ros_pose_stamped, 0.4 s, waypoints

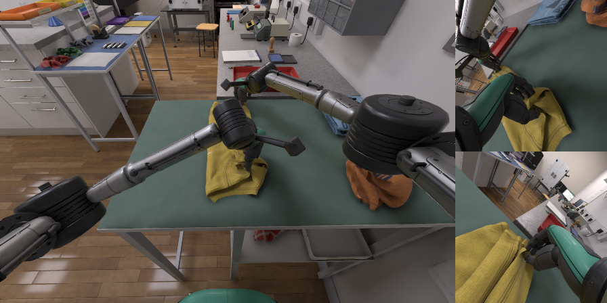R 755 -47 921, 20 5 -98, 94 27 20, 4, tips 14 37 124, 21 57 126, 4 56 125, -13 57 122, -27 59 109. L 444 -65 941, -1 1 -100, -91 41 1, 34, tips 15 -23 125, 21 -72 125, 4 -71 125, -12 -72 121, -28 -73 109. Base. Head 0 42. Camera 125 0 1325, 68 0 -74, 0 -100 0
right_pose: {position: {x: 0.7552, y: -0.0473, z: 0.9211}, orientation: {x: 0.599, y: 0.794, z: 0.079, w: 0.066}}
right_gripper: {position: 0.0044}
right_thumb: {thumb_x: 0.0144, thumb_y: 0.0370, thumb_z: 0.1239}
right_index: {index_x: 0.0212, index_y: 0.0565, index_z: 0.1257}
right_middle: {middle_x: 0.0038, middle_y: 0.0562, middle_z: 0.1253}
right_ring: {ring_x: -0.0125, ring_y: 0.0569, ring_z: 0.1218}
right_little: {little_x: -0.0273, little_y: 0.0589, little_z: 0.1094}
left_pose: {position: {x: 0.4443, y: -0.0654, z: 0.9405}, orientation: {x: 0.543, y: -0.840, z: -0.004, w: 0.001}}
left_gripper: {position: 0.0339}
left_thumb: {thumb_x: 0.0150, thumb_y: -0.0226, thumb_z: 0.1247}
left_index: {index_x: 0.0213, index_y: -0.0716, index_z: 0.1254}
left_middle: {middle_x: 0.0041, middle_y: -0.0713, middle_z: 0.1252}
left_ring: {ring_x: -0.0121, ring_y: -0.0723, ring_z: 0.1214}
left_little: {little_x: -0.0279, little_y: -0.0733, little_z: 0.1094}
base: {forward: 0.0000, left: 0.0000, turn_left: 0.000}
head: {pan: -0.001, tilt: 0.732}

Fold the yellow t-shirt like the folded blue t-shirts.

right_pose: {position: {x: 0.7513, y: -0.0453, z: 0.9620}, orientation: {x: 0.599, y: 0.794, z: 0.079, w: 0.066}}
right_gripper: {position: 0.0041}
right_thumb: {thumb_x: 0.0155, thumb_y: 0.0370, thumb_z: 0.1249}
right_index: {index_x: 0.0212, index_y: 0.0566, index_z: 0.1256}
right_middle: {middle_x: 0.0038, middle_y: 0.0565, middle_z: 0.1254}
right_ring: {ring_x: -0.0125, ring_y: 0.0571, ring_z: 0.1218}
right_little: {little_x: -0.0273, little_y: 0.0587, little_z: 0.1091}
left_pose: {position: {x: 0.4442, y: -0.0653, z: 0.9375}, orientation: {x: 0.543, y: -0.840, z: -0.004, w: 0.001}}
left_gripper: {position: 0.0336}
left_thumb: {thumb_x: 0.0151, thumb_y: -0.0233, thumb_z: 0.1247}
left_index: {index_x: 0.0213, index_y: -0.0717, index_z: 0.1254}
left_middle: {middle_x: 0.0041, middle_y: -0.0708, middle_z: 0.1252}
left_little: {little_x: -0.0279, little_y: -0.0729, little_z: 0.1094}
base: {forward: 0.0000, left: 0.0001, turn_left: 0.000}
head: {pan: -0.001, tilt: 0.734}
